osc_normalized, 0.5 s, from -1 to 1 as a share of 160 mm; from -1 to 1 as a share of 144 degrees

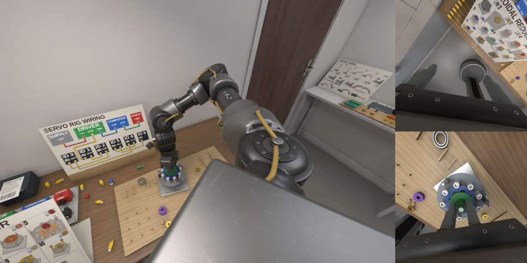R 423 -391 123, 0 0 -100, 44 -90 0, 23. L 521 359 445, 0 0 -100, 0 -100 0, 110. Base. Head -60 42. Camera 92 -72 754, 37 -64 -67, -87 -50 0

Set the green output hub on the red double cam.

[0.006, 0.000, -0.017, 0.001, 0.000, 0.001, 0.31, 0.000, 0.000, 0.000, 0.000, 0.000, 0.000, -1.00, 0.000, 0.000, 0.000, 0.000, 0.000]
